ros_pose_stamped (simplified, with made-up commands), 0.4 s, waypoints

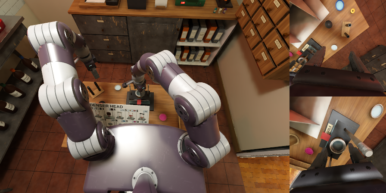R 433 65 171, 0 0 -100, 79 61 0, 67. L 488 349 290, 0 0 -100, 79 61 0, 76. Base. Head 3 63. Camera 6 6 934, 45 2 -89, 5 -100 0
right_pose: {position: {x: 0.4332, y: 0.0646, z: 0.1709}, orientation: {x: 0.442, y: 0.897, z: 0.002, w: 0.001}}
right_gripper: {position: 0.0667}
left_pose: {position: {x: 0.4884, y: 0.3495, z: 0.2898}, orientation: {x: -0.442, y: -0.897, z: 0.001, w: 0.000}}
left_gripper: {position: 0.0756}
base: {forward: 0.0000, left: 0.0000, turn_left: 0.000}
head: {pan: 0.051, tilt: 1.099}

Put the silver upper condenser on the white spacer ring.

right_pose: {position: {x: 0.4358, y: 0.0432, z: 0.2842}, orientation: {x: 0.461, y: 0.888, z: -0.002, w: 0.001}}
left_pose: {position: {x: 0.5178, y: 0.3042, z: 0.1862}, orientation: {x: -0.399, y: -0.917, z: 0.001, w: -0.003}}
base: {forward: -0.0001, left: 0.0001, turn_left: 0.000}
head: {pan: 0.050, tilt: 1.097}
